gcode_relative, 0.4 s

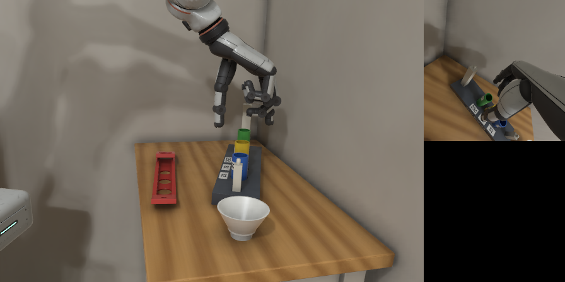R 576 406 134, 2 1 -100, 94 33 2, 73, tips 21 8 179, 26 129 181, 7 76 153, -14 57 94, -30 56 85. Camera 597 -385 313, -11 95 -29, 99 13 4

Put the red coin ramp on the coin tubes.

G91 G1 X0.0 Y0.0 Z0.0 A0.0 B0.0 C0.0 S136.3
M100 (thumb) 0.4 -10.1 -2.0
M100 (index) 5.9 9.6 -2.0
M100 (middle) 4.4 35.7 4.1
